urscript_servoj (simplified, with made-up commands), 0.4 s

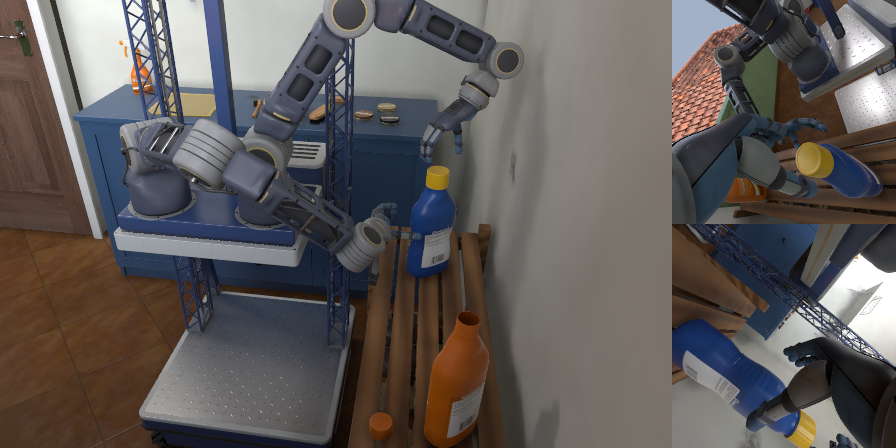R joints -41 69 43 80 41 64 153, 242 458 150, -59 77 -26, -80 -61 0, 81, tips 13 -10 103, 18 89 104, 3 90 105, -11 90 102. L joints 93 25 -5 90 16 100 -159, 187 526 309, 0 0 -100, -52 85 -1, 70, tips 12 2 105, 17 -81 105, 3 -81 105, -10 -82 102. Torso joints 485. Camera 1254 464 768, -84 -13 -52, -16 99 0
right: servoj([-0.7146, 1.2089, 0.7577, 1.3903, 0.7107, 1.1148, 2.6780])
right: rq_move(0)
right: set_thumb([0.013, -0.010, 0.103])
right: set_index([0.018, 0.089, 0.104])
right: set_middle([0.003, 0.090, 0.105])
right: set_ring([-0.011, 0.090, 0.102])
left: servoj([1.6239, 0.4372, -0.0933, 1.5646, 0.2806, 1.7502, -2.7826])
left: rq_move(32)
left: set_thumb([0.012, 0.002, 0.105])
left: set_index([0.017, -0.081, 0.105])
left: set_middle([0.003, -0.081, 0.105])
left: set_ring([-0.010, -0.082, 0.102])
set_torso([0.485])

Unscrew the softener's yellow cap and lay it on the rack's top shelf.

right: servoj([-0.8423, 1.2771, 0.7510, 1.2432, 0.7268, 1.0907, 2.7258])
left: servoj([1.6344, 0.4083, -0.1270, 1.6450, 0.3714, 1.6607, -2.6677])
left: rq_move(66)
left: set_thumb([0.013, -0.001, 0.105])
left: set_index([0.018, -0.078, 0.106])
left: set_middle([0.003, -0.079, 0.105])
left: set_ring([-0.010, -0.080, 0.102])
